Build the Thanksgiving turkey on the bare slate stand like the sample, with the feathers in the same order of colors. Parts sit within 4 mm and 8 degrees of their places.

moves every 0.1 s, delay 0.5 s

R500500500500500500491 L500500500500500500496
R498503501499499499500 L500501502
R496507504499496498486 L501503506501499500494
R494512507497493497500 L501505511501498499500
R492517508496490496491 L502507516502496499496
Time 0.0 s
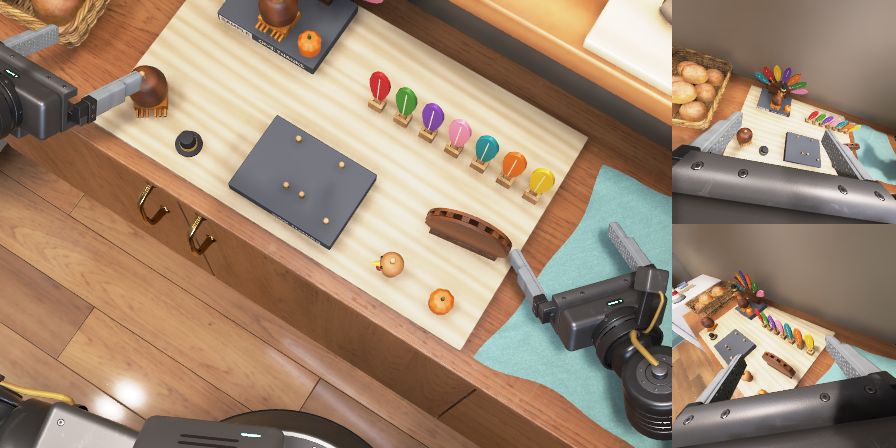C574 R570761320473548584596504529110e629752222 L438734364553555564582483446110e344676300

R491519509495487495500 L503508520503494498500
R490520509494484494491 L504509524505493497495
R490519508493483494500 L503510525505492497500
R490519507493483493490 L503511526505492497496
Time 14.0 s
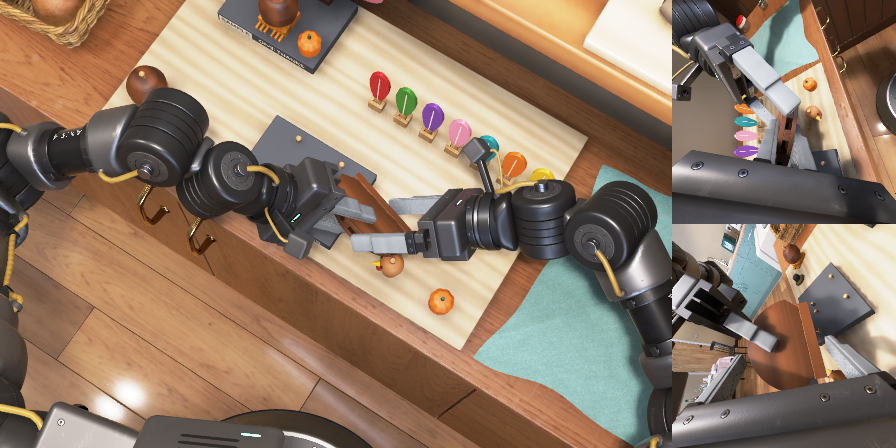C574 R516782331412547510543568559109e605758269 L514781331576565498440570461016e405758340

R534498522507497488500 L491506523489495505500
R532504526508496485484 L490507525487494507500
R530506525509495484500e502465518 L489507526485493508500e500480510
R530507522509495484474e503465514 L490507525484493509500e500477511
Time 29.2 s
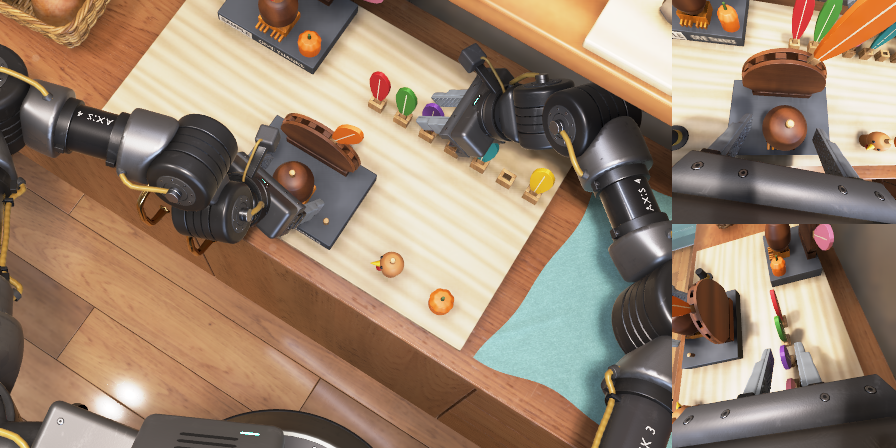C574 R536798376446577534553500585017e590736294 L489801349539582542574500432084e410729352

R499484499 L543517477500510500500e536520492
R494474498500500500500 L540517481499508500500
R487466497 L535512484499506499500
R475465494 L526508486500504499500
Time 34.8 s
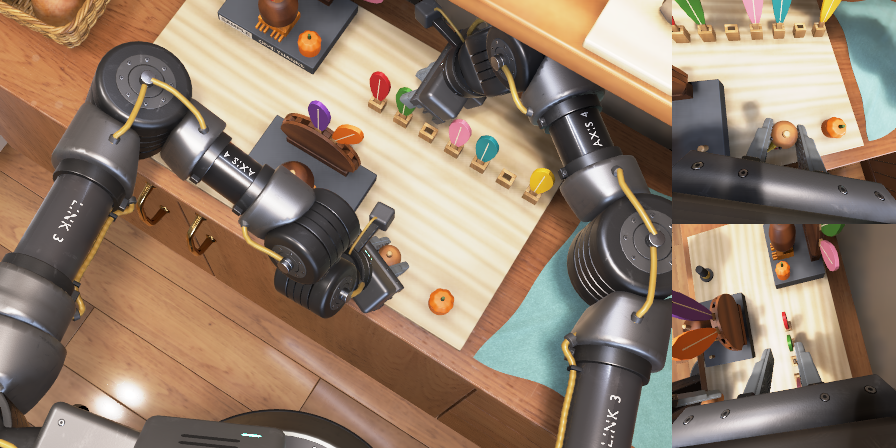C574 R532786378464590523553500585030e574717304 L523807329546582536562499422031e452727348

L480484516500480501500e520461488
L480485516501481500500e518464487
L480486515500481500500e514465487
L479486515500481500500e509467489
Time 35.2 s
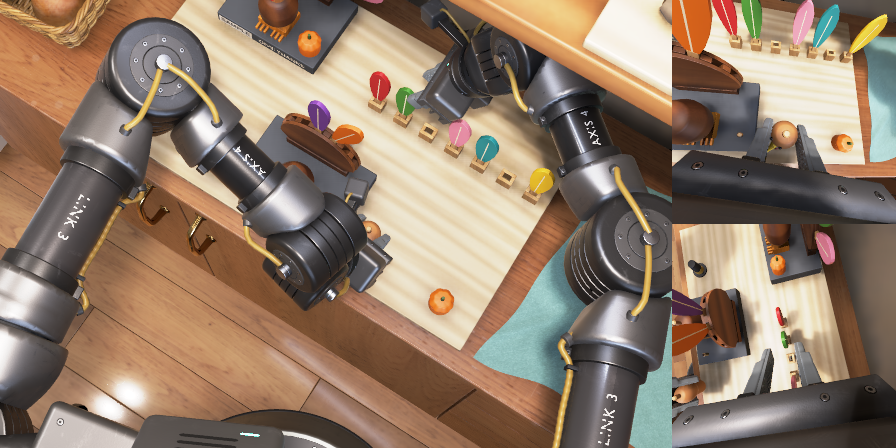C574 R532787378464591523553500585030e573717304 L515799335535582545580499440031e460710347

L479486515500481501500e507469489
L477485517500481501500e505468488
L476485518500481500500e498470492
L475487518500483500500e490479499
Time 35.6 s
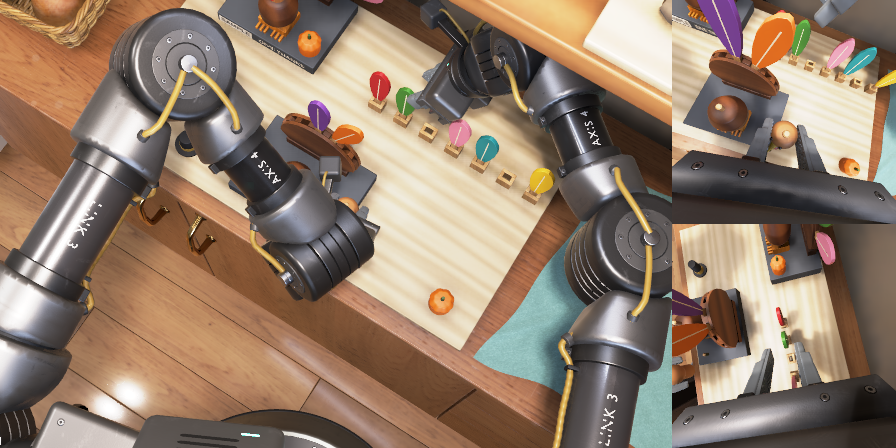C574 R532786378464591523553500585030e573717304 L506792342522582553593499464031e467696342

L476491517500486500500
L483498513500491500500
L490506507500495500500
L497507502
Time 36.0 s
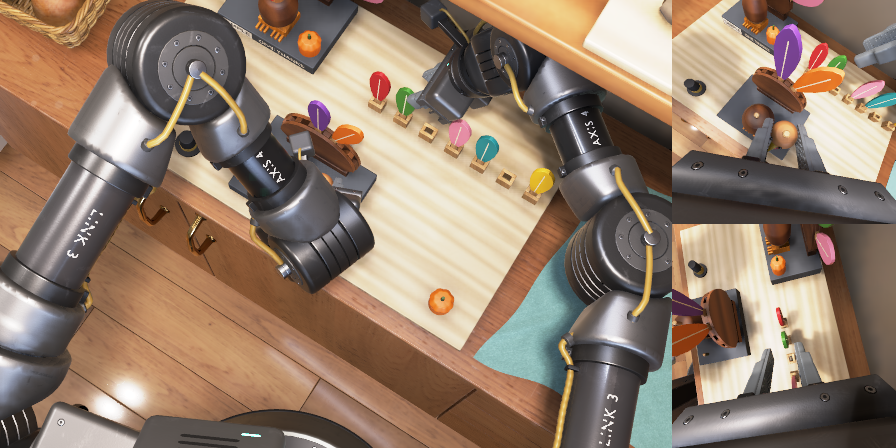C574 R532786378464591523553500585030e573717304 L497787348507582557599500489031e468683338

L500503500
hold
hold
hold
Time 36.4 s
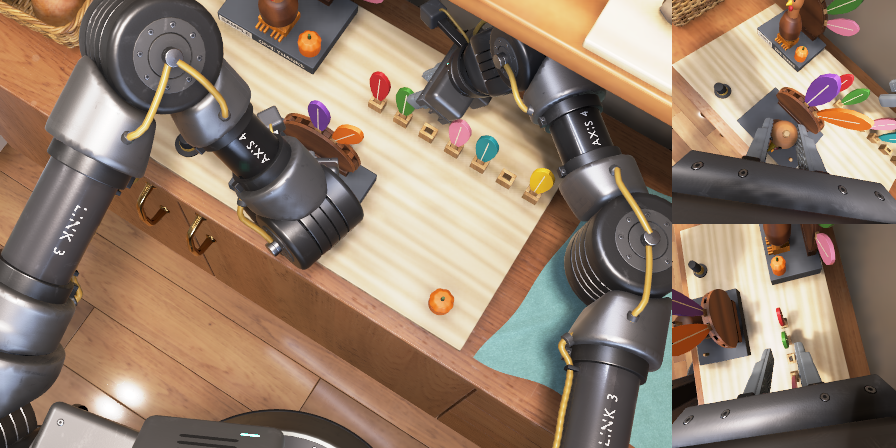C574 R532786378464591523553500585030e573717304 L490785353498582557600499504031e464682340

L500501500
L500503500500500501500
L499504499
L499505499
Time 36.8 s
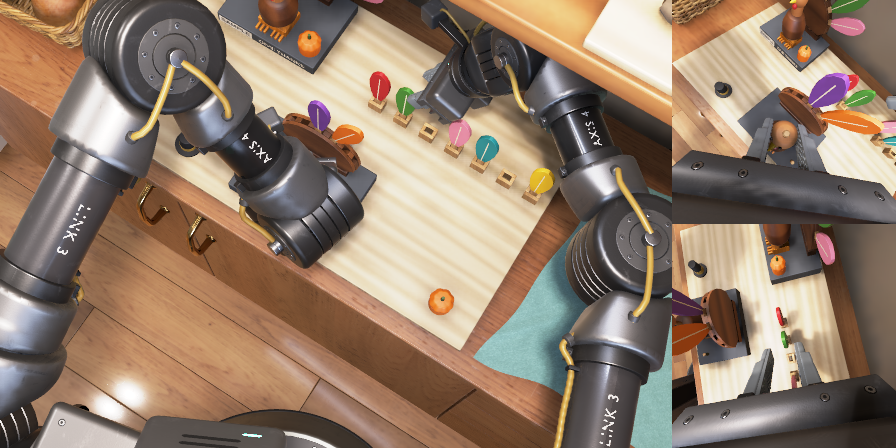C574 R532786378464591523553500585030e573717304 L490786354498582557600499504031e464682340

L500505500
L500505500
L500505500
L500505500
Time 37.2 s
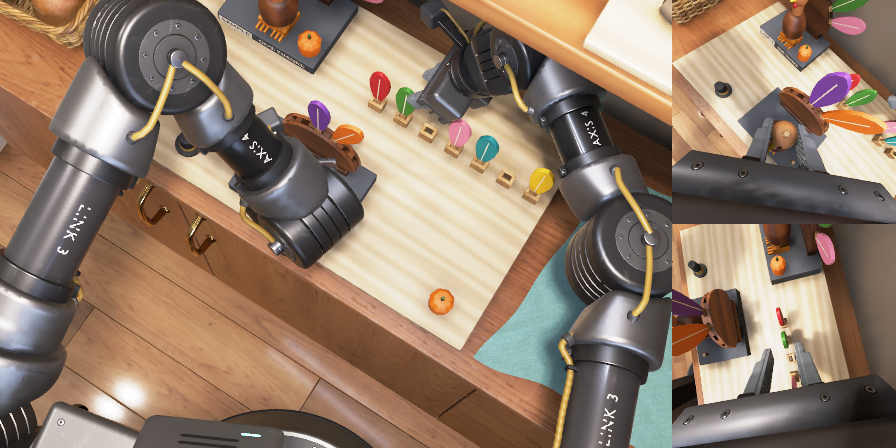C574 R532786378464591523553500585030e573717304 L490787354498582557600500504031e464683340

L500505500
L500504500
L500503499
L500502499
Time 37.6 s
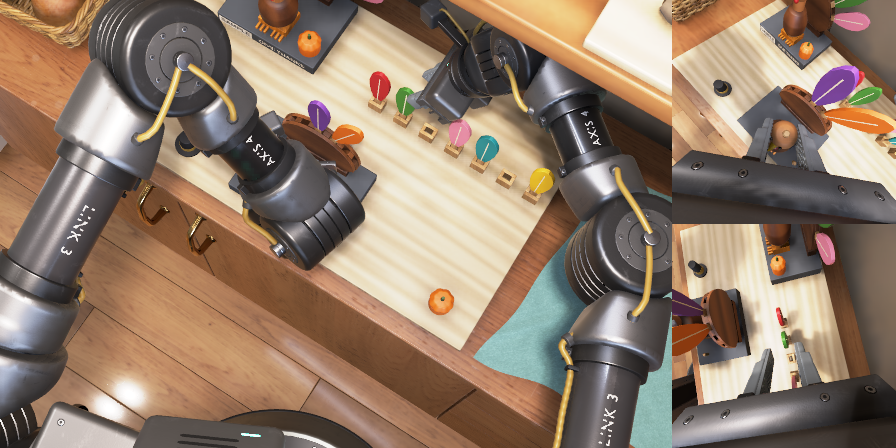C574 R532786378464591523553500585030e573717304 L490789353497582557600500504031e465685340

hold
hold
L500500500500500500500
hold
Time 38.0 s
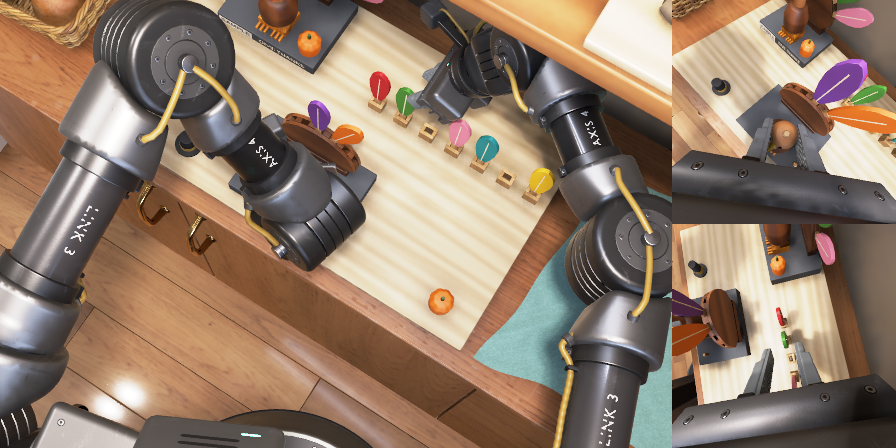C574 R532786378464591523553500585030e573717304 L490791354497582557600500504031e466687340

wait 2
R498506502 L500500500500500500527
R495514504
R491523505499500500500
R490526506 L500499500
R490523506 L499492500
R493517505500500499470 L498483501499500500500
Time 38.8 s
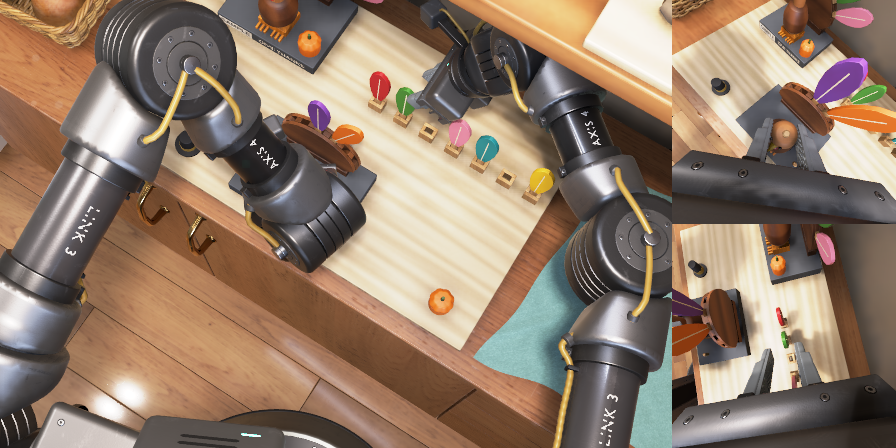C574 R532787378464591523553500585030e573718304 L490791353498582558600500504031e466687340

R497508502 L495473505499501500500
R499503500 L491470512499503500500
L478488521498505500500
L467511526497507500496
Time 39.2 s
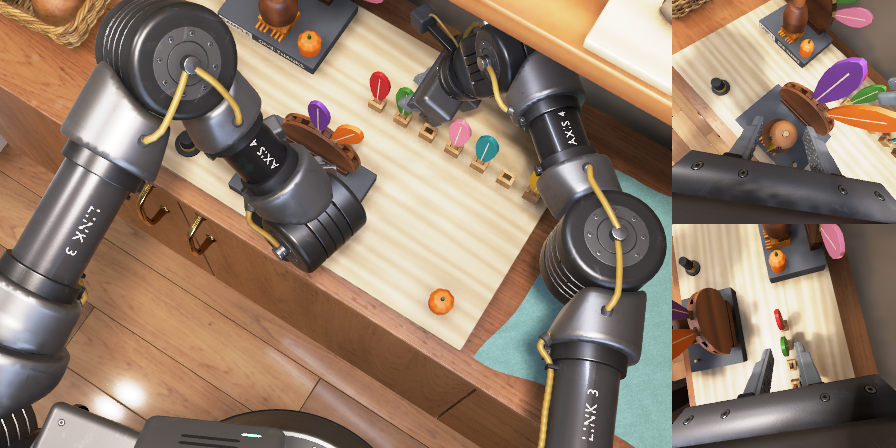C574 R529796380464591522553501585030e564722306 L490791353498582558600500504058e466686340

L458529524496508500500e432531529
R499499501 L456534518496509500492e425544526
R500492500 L454536509496510500500e416553520
R500483498501500501500 L455534504496509500500e416554510
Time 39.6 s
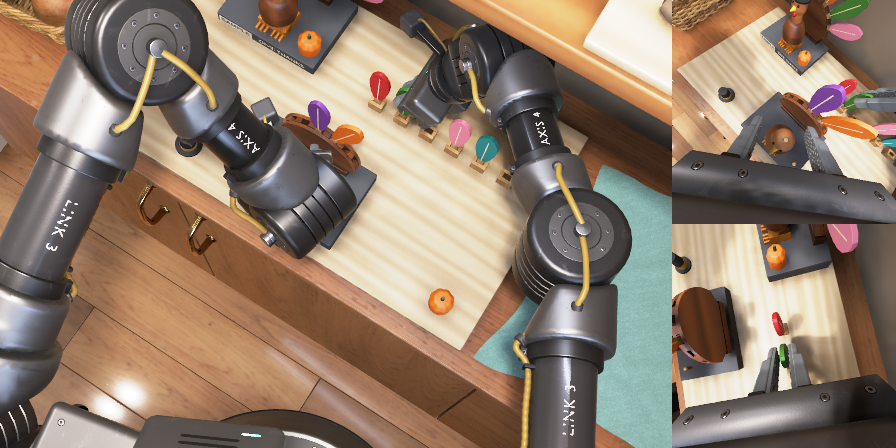C574 R528799381465591522553500585005e561723307 L487781357499582557600500501058e454678343

R499475493502500504500 L458530501497508500500e423547501
R498471488504500507500 L462526501498506500500e435534494
R497474481507500512500 L472518501499504500500e453521491
R497479475510500516500 L481512502499503500500
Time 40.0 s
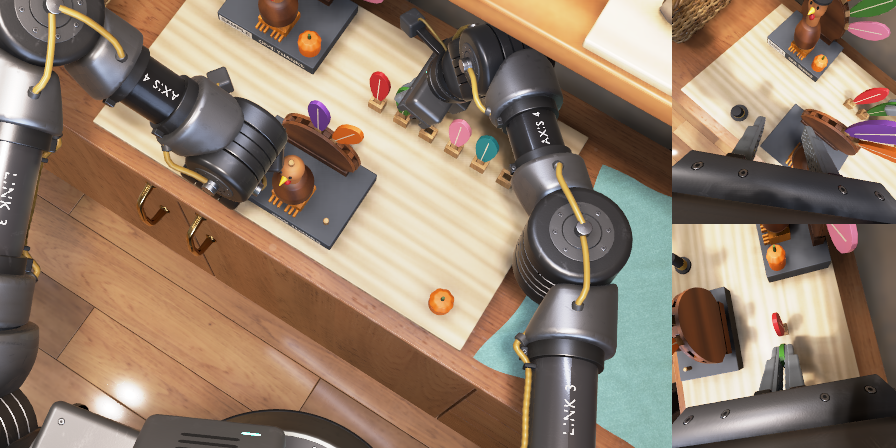C574 R527799382465591522553500585005e561723307 L471792365505585552599500490050e424694353

R497485473511500518500 L492505501
R497486475511500518500
R495488476511500518500
R495488476510499518500
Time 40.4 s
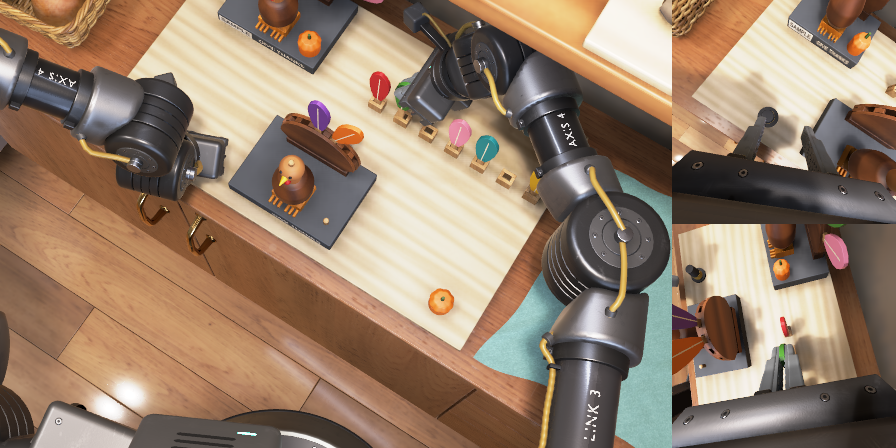C574 R526789379460588525553500585005e578723302 L454804366510588547598500480050e397708351

R494489475510499518500
R494489474511500518500
R494491473510500516500
R493493474509500514500
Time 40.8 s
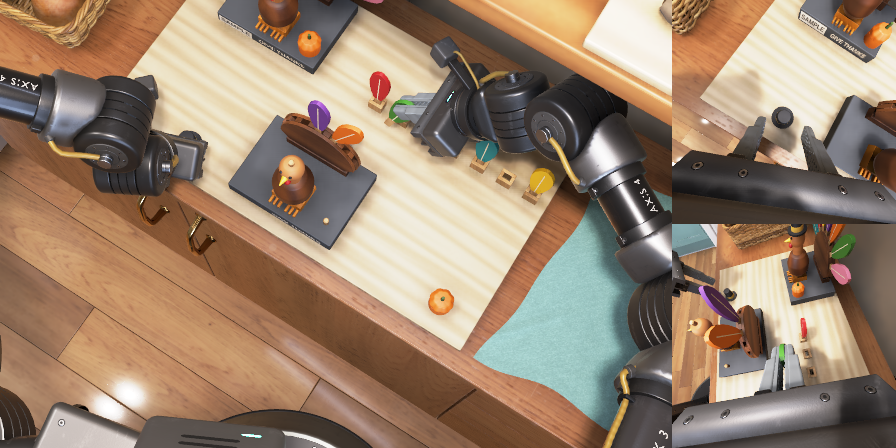C574 R525782368441571538554499584005e599736287 L451806366511588547598500478050e393710350

R491499483506500510500
R490506493503500506500 L499500500
R493505500
hold
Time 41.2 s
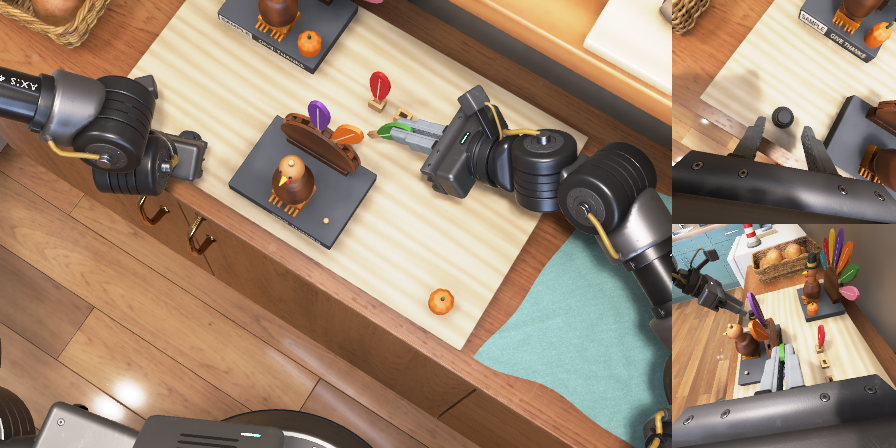C574 R523777358426549547554500584005e609750272 L451806366511588547598500478050e393710350

hold
hold
hold
hold
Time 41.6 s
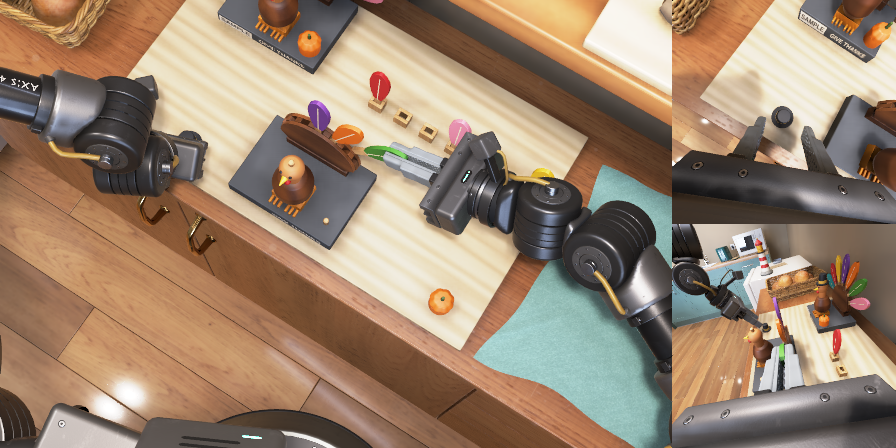C574 R520778352421536550553501585005e609757266 L451806366511588547598500478050e393710350

R499501500
R498503501501499500500
R497504501
R497504501
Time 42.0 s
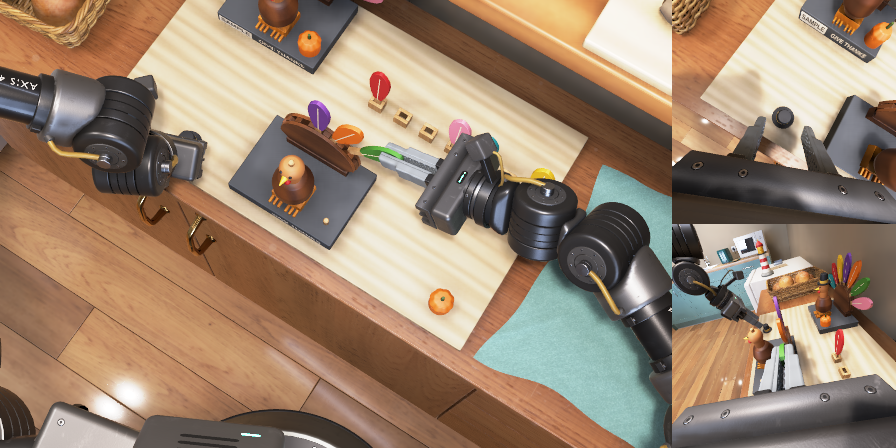C574 R520778352421536550553501585005e609757266 L451806366511588547598500478050e393710350

R497504502
R497504502
R497504502
R497504501
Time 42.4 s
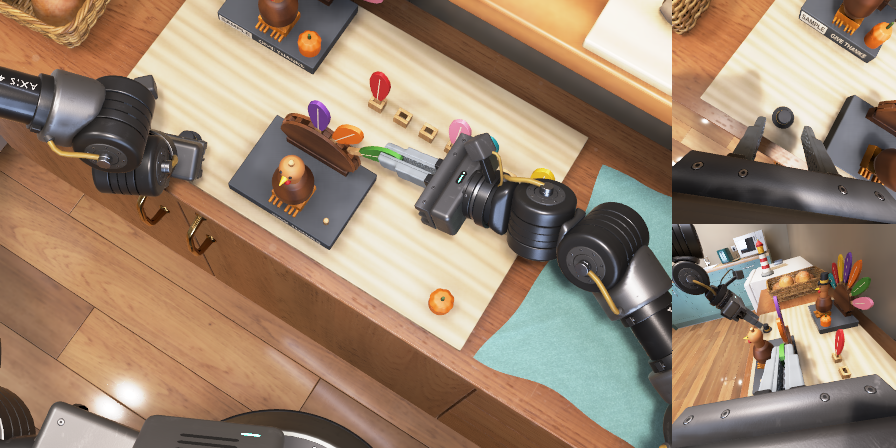C574 R519778353421536549553500585005e609757267 L450806366511588547598500478050e393710350

R496504502
R496504502
R497504502
R497504501
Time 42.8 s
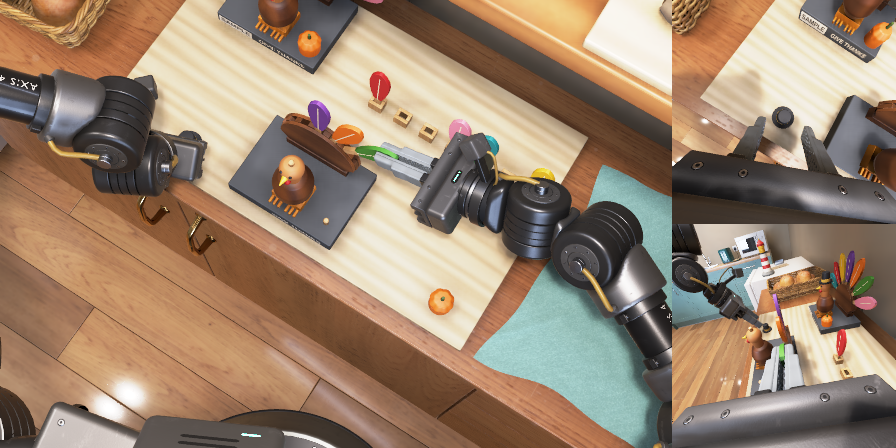C574 R518780354421536549553500585005e607758267 L451806366511588547598500478050e393710350

R497504502
R497504502
R498502502
R499501500
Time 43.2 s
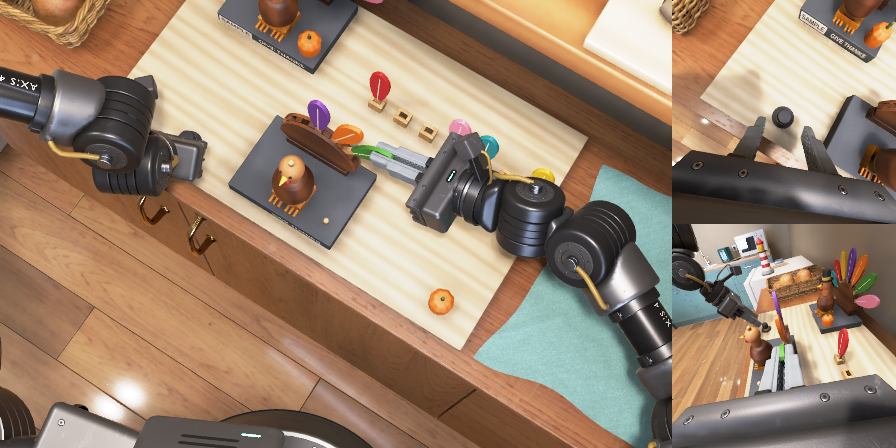C574 R516782354421536549553500585005e606759268 L451806366511588547598500478050e393710350

R500500500
hold
hold
hold
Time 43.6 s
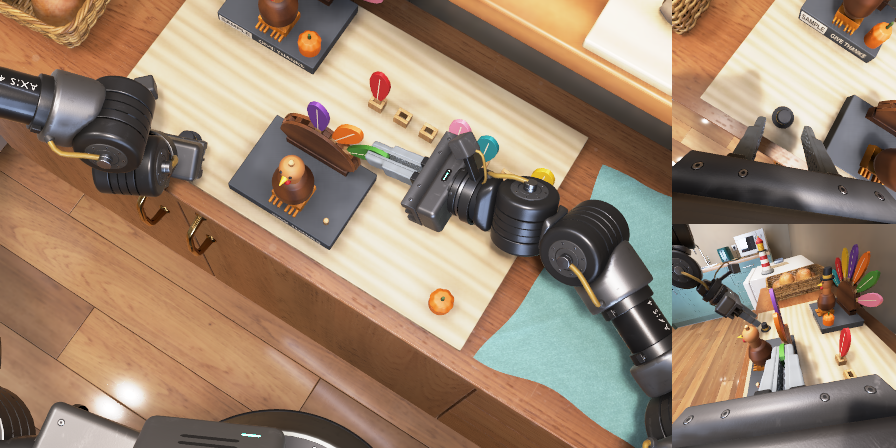C574 R515783355421536549553500585005e605760269 L451806366511588547598500478050e393710350

hold
hold
hold
R499500500500500499525 L501505503
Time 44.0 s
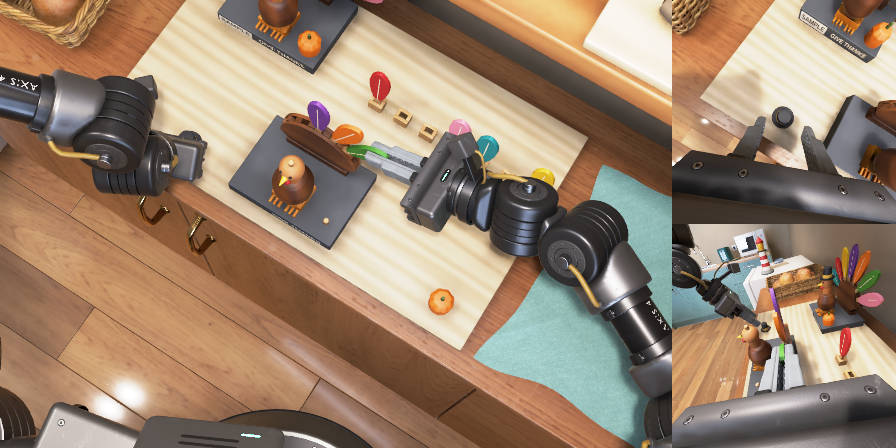C574 R515783355421536549553500585005e605760269 L451806366511588547598500478050e393710350

L502511506
L502517509501500500500
R501499499 L503519511
R506497496 L502518510
